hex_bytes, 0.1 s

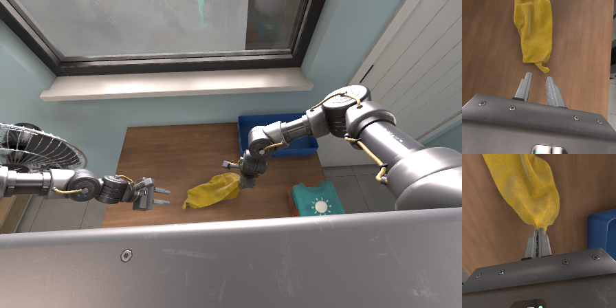R 49 753 283, -13 99 7, -6 -8 99, 2. L -261 744 206, 57 81 10, 6 8 -99, 29. Base. Camera 854, 0 88 48, 100 0 0

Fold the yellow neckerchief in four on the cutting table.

84E83C7457D78457F7F43800800800800800800BB9800800800
